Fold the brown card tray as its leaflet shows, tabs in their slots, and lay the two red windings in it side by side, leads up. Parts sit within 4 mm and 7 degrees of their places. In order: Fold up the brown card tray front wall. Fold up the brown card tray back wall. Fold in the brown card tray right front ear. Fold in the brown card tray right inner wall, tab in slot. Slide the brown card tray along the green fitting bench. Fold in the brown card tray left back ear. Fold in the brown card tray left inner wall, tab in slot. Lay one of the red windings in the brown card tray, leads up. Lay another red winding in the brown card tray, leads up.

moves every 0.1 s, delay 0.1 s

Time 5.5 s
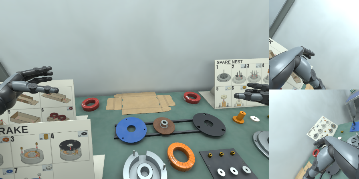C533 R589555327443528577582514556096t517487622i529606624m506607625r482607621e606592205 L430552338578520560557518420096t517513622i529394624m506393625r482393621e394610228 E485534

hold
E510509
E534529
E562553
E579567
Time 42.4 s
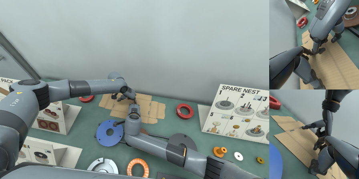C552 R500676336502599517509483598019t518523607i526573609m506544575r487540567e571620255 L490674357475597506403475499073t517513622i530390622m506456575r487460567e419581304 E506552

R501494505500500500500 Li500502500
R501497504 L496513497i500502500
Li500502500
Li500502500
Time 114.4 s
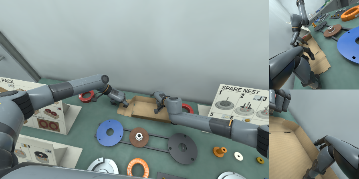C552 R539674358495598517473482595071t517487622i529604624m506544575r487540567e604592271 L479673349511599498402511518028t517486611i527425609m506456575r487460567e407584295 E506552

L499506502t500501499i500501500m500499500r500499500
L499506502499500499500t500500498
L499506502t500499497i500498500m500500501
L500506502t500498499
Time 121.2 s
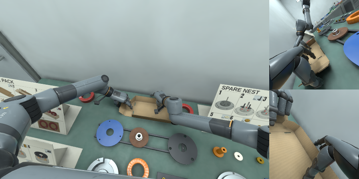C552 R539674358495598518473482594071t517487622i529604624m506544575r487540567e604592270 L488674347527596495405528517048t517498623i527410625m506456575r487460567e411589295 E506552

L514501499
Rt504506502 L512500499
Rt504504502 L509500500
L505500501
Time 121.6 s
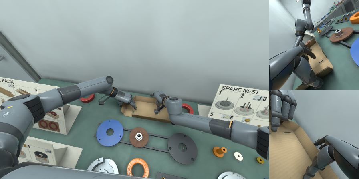C552 R539674358495598519473481594070t517487621i529604624m506544575r487540567e604593270 L494674346527596495405527517049t517498623i527410625m506456575r487460567e413589296 E506552

Rt503503501 L503497501
Rt503502501 L502494501500500501500t500496501
Rt503500500 L504492501501500503500
Rt503496499 L507490501501500504500t500495501e497488507
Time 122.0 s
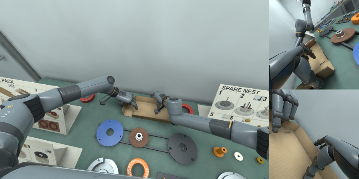C552 R539674358495598519473481594071t517487620i529604624m506544574r487540567e604593270 L495672346526596495405527517051t517500623i527410625m506456575r487460567e412588296 E506552

Rt502495499 L510488500501500504500e499486509
Rt503496499 L513488499501500505500t500494500
Rt503498499m500501502 L516490499501500507500t499493500
L519492498501500507500
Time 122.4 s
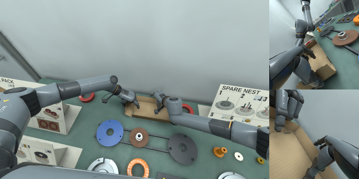C552 R539674358495598519473480594074t516484620i529604624m506543575r487540567e604593269 L498667345520598497403520517051t517500624i527410625m506456575r487460567e412583299 E506552

L520495498501501506500
L518498498501501505500t499492501
Rm500500501 L513500499501500503500t499491501
L507502500500500501500t499490501
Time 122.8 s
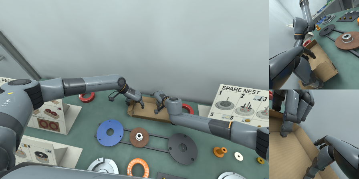C552 R539674359495598519473480594073t516485620i529604624m506544575r487540567e604593270 L505664344510600498402510518051t517501623i527410625m506456575r487460567e415579304 E506552

L497500501499500499500
L485495504499500496500t499491501
L479487505499500493500t499493500
Rm500499500 L478478505499500492500
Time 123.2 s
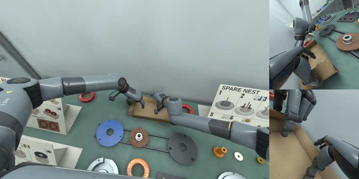C552 R538674358495598519473480594073t516484620i529604624m506544576r487540567e604593269 L503663344510599498402510517045t516494624i527410625m506456575r487460567e413578303 E506552

L485471503498500491500t500499500e482491492
Rt504498500 L496467501497501490500t501503500
L504473500498501492500t501506500
L503488500499500496500
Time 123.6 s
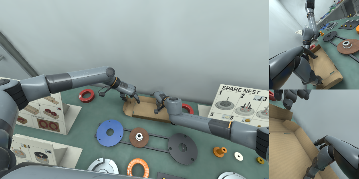C552 R539674358495598519473480594073t516484619i529604624m506543575r487540567e604593269 L498650345524597496404524517042t516492624i527410625m506456575r487460567e405575298 E506552

L501498501t500504500
Rt504499499m500500499
hold
Rt504498499
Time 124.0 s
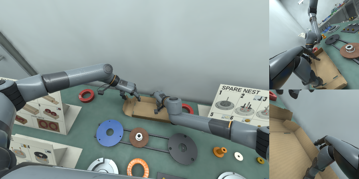C552 R538674358495598519473481594073t516484620i529604624m506543575r487540567e604593270 L498647345527596496405527517048t517497624i527410625m506456575r487460567e404575298 E506552

hold
Lt500502500i500498500
Lt500506500i501493500
Rm500500501 Lt500511499i501489500
Lt501512498i501490499
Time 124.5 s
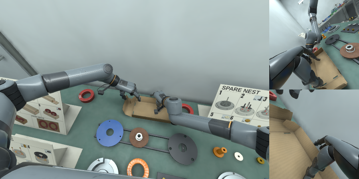C552 R538675358495598519473480594073t517484619i529604624m506544574r487540567e604593269 L498647345527596495405527517052t516500624i528407625m506456575r487460567e404575298 E506552

Rm500501501 Lt501509498i501492498
Lt500505499
hold
hold
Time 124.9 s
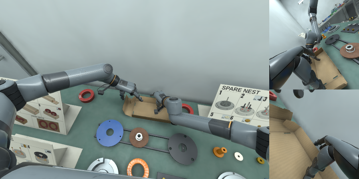C552 R538674358495598519473480594073t517485619i529604624m506544575r487540567e604593270 L498647345527596495405527517070t517512622i529395624m506456575r487460567e404575298 E506552

hold
R501506496505500502500 L493502502500500501500t500498501i499508502
R502505495507500503500m500500501 L486503503500500502500t500492502i499513502
L483503503500500502500t500488502i499515501
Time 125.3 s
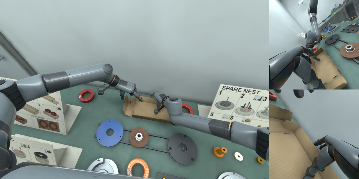C552 R538674358494598521473478594074t517484619i529604624m506544575r487540567e604594268 L497648345527596496405527517070t517512622i529396624m506456575r487460567e404575297 E506552

R502507497503501501500m500499500 L483503502500500502500t500487501i499511500
L483504503500500502500i499510499
L483504504500500502500i499511500
L484503504500500502500t500496499i499512500
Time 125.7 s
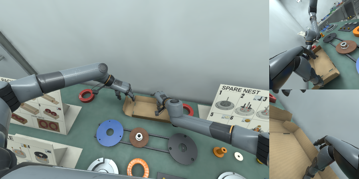C552 R539674358494597524473475593073t517485620i529604624m506544575r487540567e605596266 L490649346524597496404524517046t517498625i527414625m506456575r487460567e401574296 E506552

R501508497502500501500 L484503503500500502500t500491499i499512500e495494498
L484505503500500502500t500490500i499512500
Rt502497499 L486507503501500502500t500490500i500505500
L488510503500500502500t500490500i500505500
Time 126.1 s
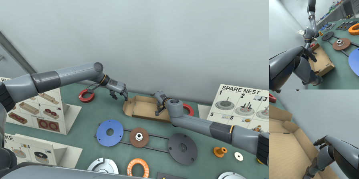C552 R539674358493597524473475593073t517485620i529604624m506543575r487540567e605596266 L482650347521598496404521517031t517490624i526429625m506456575r487460567e399572294 E506552

L490511503t500491500
L493513502500500501500t500490500
L496514501t500498499i500505499m500500499
L497515501t500491498i499511497m500500497r500499498
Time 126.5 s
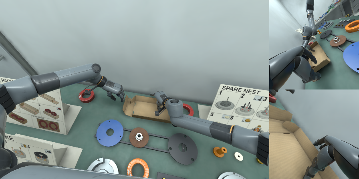C552 R539674358493597524473475593073t517485620i529604624m506543575r487540567e605596266 L478655348519598497403520517017t517479624i525433625m506456575r487460567e399574293 E506552

L498514501t500497500i500499500m500500499r500499500
L499514501500500499500t500495500i500502500r500500499
Rt502497499 L501514500500500498500t500502501i501494502m500500502r500500501
L502513500499500498500t500501501m500500501
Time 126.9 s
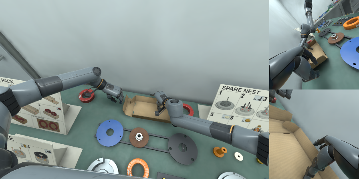C552 R539674358493597524473475593073t517485620i529604624m506543575r487540567e605596266 L477661348520598497404520517010t517473623i525437624m506456574r487459566e401578293 E506552

L504512500499500497500t500501500r500500501
L505512500500500496500
L505513500500500496500
Rt501497499 L505512500499500496500e508509501
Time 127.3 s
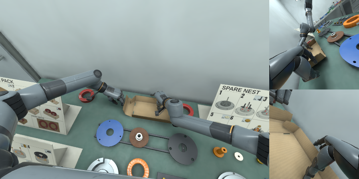C552 R539674358493597524473475593073t517485620i529604624m506543575r487540567e605596266 L478666348525597496405525517012t517474623i525435625m506456575r487460567e404582293 E506552

L505511500499500496500e508507502
L503507501i500499499e505505501
hold
hold
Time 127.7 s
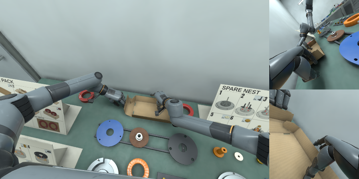C552 R539674358493597524473475593073t517485620i529604624m506543575r487540567e605596266 L480670348530595495406530517012t517474623i525434625m506456575r487460567e407586293 E506552

hold
Rt502497499 L505496500500500499500
L510492500499500498500i500499501
L512491500499500497500
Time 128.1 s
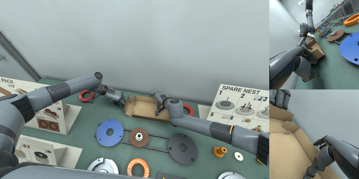C552 R539674358493597524473475593073t517485620i529604624m506543575r487540567e605596266 L481670348530595495406531517012t517474623i525434624m506456575r487460567e407586293 E506552

L512492500499500495500
L511493499499500494500
R501508497502499501500 L512494498499500495500
R500508496502495501500 L513496498499500495500
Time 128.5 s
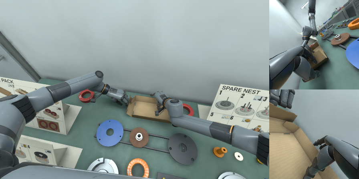C552 R539674358493597524473475593073t517485620i529604624m506543575r487540567e605596266 L485666347537593494409537516012t517474623i525434625m506456575r487460567e407587293 E506552

R498508496502490501500 L514497498499500494500
R497508496502487501500 L515499498499500494500
R497508495502486501500 L515501498499500495500
R497508495502486501500 L515503498499500494500
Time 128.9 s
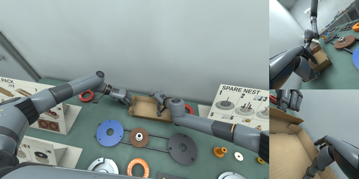C552 R538674357490597523462475589073t517485620i529604624m506543575r487540567e606594267 L491664346544589493412545516011t517474623i525435625m506456575r487460567e409589292 E506552

R497508495502487502500 L513503498498500494500
R496508494502488502500 L508503499i500497500
R497509494502489501500 L503502501500500499500
R498509495501492501500t498498499i500499500 L501501501
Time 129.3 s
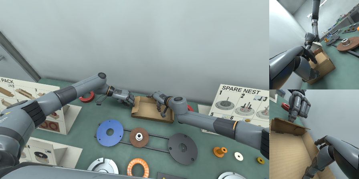C552 R535673356486597521447474581075t519484619i529606623m506543575r487540567e606592268 L496665345551586491416551515012t517474623i525434625m506456575r487460567e412593292 E506552

Li500498501
R499509496t496499500i500498501
Rt496500500
Rt496500500
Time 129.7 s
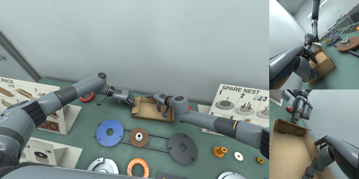C552 R535673356484596521443474578076t519482619i529606623m506543575r487540567e606592269 L496665345551586491416552515013t517474623i525432625m506456575r487460567e412593292 E506552

Rt496500500 Li500500501
Ri500498501 L501501501i500501500
Rt496500500 L505501497500499500500e497497500
Rt496500500 L510501493500497500500
